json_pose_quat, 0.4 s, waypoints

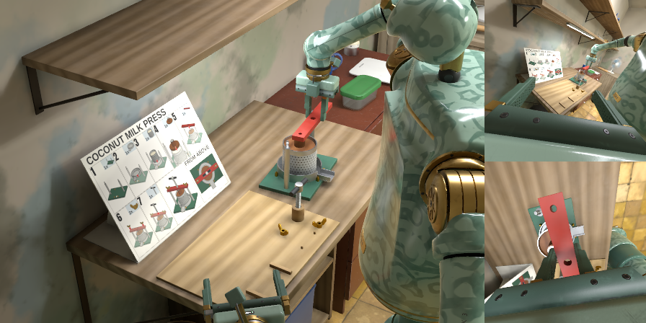R 214 -624 205, 1 1 -100, -92 40 0, 34. L 380 224 343, 16 -98 -7, -99 -16 5, 110. Base. Camera 322 1128 1175, 5 -84 -54, -100 -5 -2
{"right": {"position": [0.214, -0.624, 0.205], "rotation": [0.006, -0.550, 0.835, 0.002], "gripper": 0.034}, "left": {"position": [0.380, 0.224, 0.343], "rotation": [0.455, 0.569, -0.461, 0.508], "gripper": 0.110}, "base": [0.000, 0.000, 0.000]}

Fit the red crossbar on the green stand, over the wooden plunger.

{"right": {"position": [0.245, -0.637, 0.200], "rotation": [0.006, -0.551, 0.834, 0.005], "gripper": 0.001}, "left": {"position": [0.380, 0.225, 0.343]}}
